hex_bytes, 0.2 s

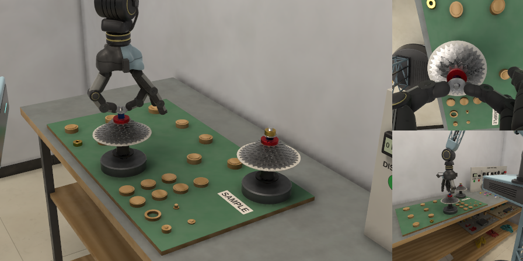R -187 560 1333, 0 100 0, 92 0 38, 23, tips 0 -25 158, 30 100 173, 0 21 160, -30 100 174. Camera 740, 0 42 91, 100 -1 0

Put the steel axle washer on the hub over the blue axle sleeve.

801800847800800800F2F800800800800800800800800800800800800
